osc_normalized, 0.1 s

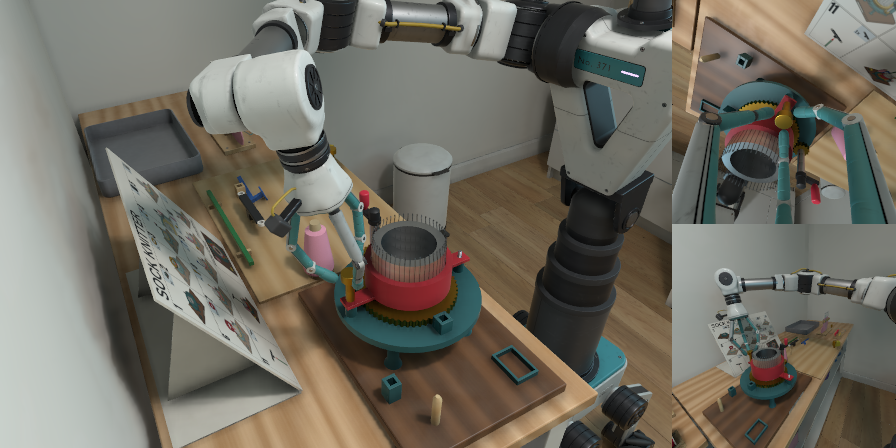R 576 -19 164, -23 2 -97, -6 -100 -1, 32, tips 0 -22 199, 19 11 200, -19 11 199. Base. Camera 863 452 648, -41 -70 -58, -85 53 -5

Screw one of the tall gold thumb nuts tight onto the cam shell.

[-0.002, -0.001, -0.002, 0.076, -0.003, 0.316, 0.64, 0.000, 0.000, 0.000, 0.000, 0.000, 0.000, 0.000, 0.000, 0.000, 0.000, 0.000, 0.000]
